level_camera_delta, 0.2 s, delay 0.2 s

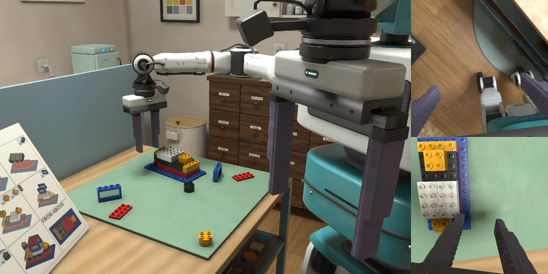R -182 409 1092, 0 100 0, -75 0 -67, 48. L 122 209 359, 0 100 0, -42 0 91, 128. Base. Camera 1354, 0 33 94, 100 0 0

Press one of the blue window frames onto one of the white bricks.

R458505416500515500529 L500500500 B500500500
